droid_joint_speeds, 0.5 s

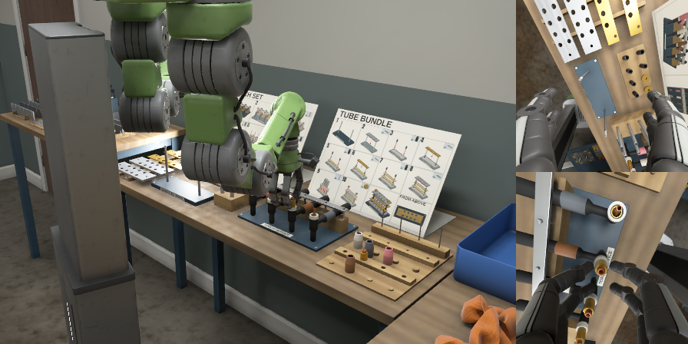R joints -42 4 44 60 127 138 -44, 424 117 951, 0 0 -100, -83 -55 0, 23, tips 19 -19 147, 18 20 147, -18 19 146, -18 -19 146. L joints 60 -5 81 41 113 156 -133, 302 588 1068, 0 0 -100, 100 -9 0, 126, tips 18 74 147, 18 -74 147, -18 -74 147, -18 74 147. Torso joints 809. Base. Camera -263 -995 1529, 44 82 -35, 88 -48 0

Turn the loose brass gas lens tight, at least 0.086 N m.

[0.00, 0.00, 0.00, 0.00, 0.00, 0.00, 0.00, 1.00, 0.000, 0.013, 0.000, 0.000, -0.014, 0.000, 0.000, -0.013, 0.000, 0.000, 0.011, 0.002, 0.00, 0.00, 0.00, 0.00, 0.00, 0.00, 0.00, 0.00, 0.000, 0.000, 0.000, 0.000, 0.000, 0.000, 0.000, 0.000, 0.000, 0.000, 0.000, 0.000, 0.000, 0.000, 0.000, 0.000]
